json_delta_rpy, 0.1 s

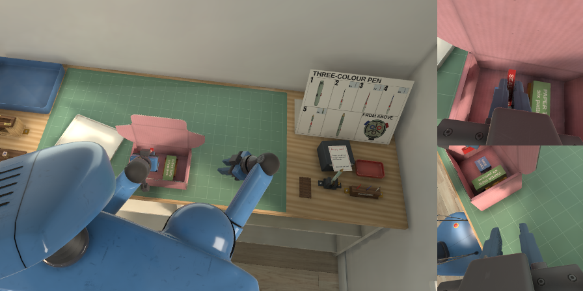R 486 -271 155, 24 60 -77, 93 -37 0, 30. L 530 20 96, 67 -1 -74, -1 -100 0, 11. Base. Camera -94 -227 1381, 48 -1 -88, 9 -99 6

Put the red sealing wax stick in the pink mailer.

{"left": {"position": {"x": 0.4, "y": 0.1, "z": -13.7}, "grip": 0.01}}
